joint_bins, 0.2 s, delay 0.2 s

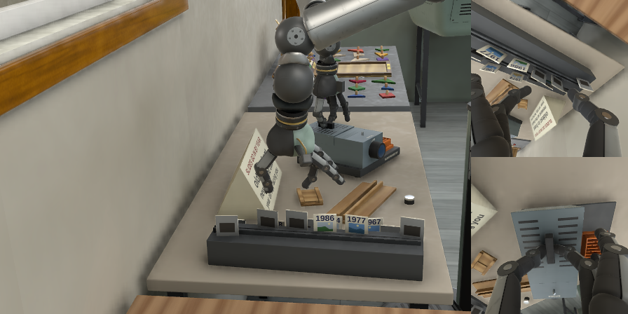R joints 89 27 -120 124 -66 -18 -40, 352 -118 124, 1 -1 -100, -71 -70 0, 6, tips 0 -12 143, 23 79 145, 0 12 145, -23 78 145. L joints 97 59 -121 65 -64 29 -74, 557 491 193, 3 -27 -96, 99 10 0, 59, tips 0 39 145, 23 -102 129, 0 -37 146, -23 -102 129. Torso joints 843. Base. Camera 733 1723 702, -6 -94 -34, -100 8 -6

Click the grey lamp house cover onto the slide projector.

129 128 129 131 126 129 131 0 128 126 129 128 128 128 128 131 130 128 128 128 128 129 128 129 128 127 128 121 128 128 128 128 128 128 128 128 128 128 128 128 128 128 128 128
